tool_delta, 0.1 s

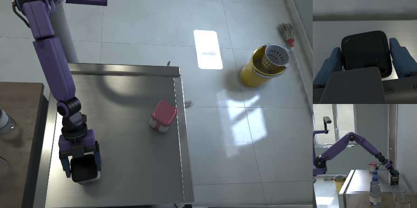R -121 763 109, 15 75 -64, -97 0 -23, 81. Camera 1726, 13 91 41, 99 -14 0

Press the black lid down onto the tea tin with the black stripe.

R502500496500499500490
